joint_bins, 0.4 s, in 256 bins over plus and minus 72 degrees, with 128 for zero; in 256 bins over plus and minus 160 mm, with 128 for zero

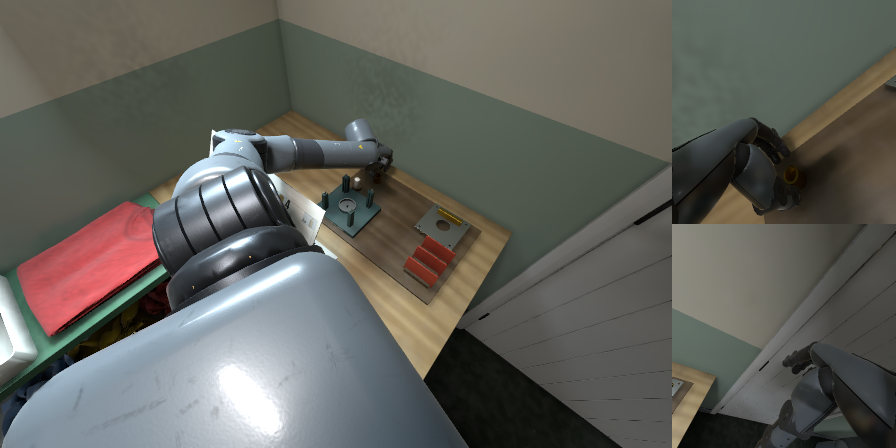R joints 105 45 -60 74 -105 93 -130, 601 2 561, 0 0 -100, 100 0 0, 96, tips 17 -13 122, 29 106 123, 6 107 125, -18 107 121. L joints 9 66 -29 78 48 -34 33, 560 561 58, 0 0 -100, -96 -29 0, 41, tips 17 -18 123, 26 -76 125, 6 -76 124, -13 -40 67. Torso joints 752. Base. Head 59 55. Camera 87 62 696, 30 49 -82, 86 -51 0

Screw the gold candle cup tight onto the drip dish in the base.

128 128 128 128 128 128 128 255 128 128 128 128 128 128 128 128 128 128 128 128 129 123 126 122 126 131 127 84 128 124 128 128 132 128 128 132 128 128 128 128 128 128 128 128 128 128
